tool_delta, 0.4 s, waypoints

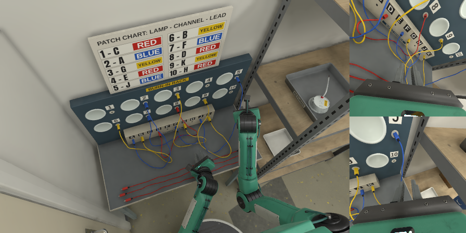R 352 982 581, 24 64 73, 93 -36 1, 20. L 129 1134 401, -10 49 87, 71 -58 41, 20. Base. Camera 2031, 1 88 48, 100 -1 0

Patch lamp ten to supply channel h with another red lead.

R407475514481492540500 L551392475536525475500 B500500500
